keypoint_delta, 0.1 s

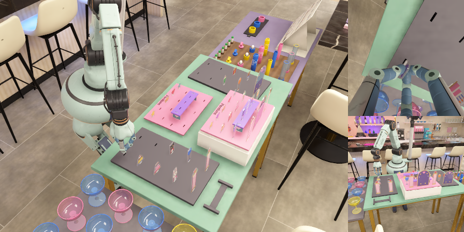R -186 963 820, 0 100 -1, 86 0 -51, 0, tips 0 -9 145, 5 4 145, -5 5 144. Base. Camera 1019, 1 69 72, 100 -1 0

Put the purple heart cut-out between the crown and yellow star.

R511475522467501519531501480t500528480i469480468m531481469 B500500500
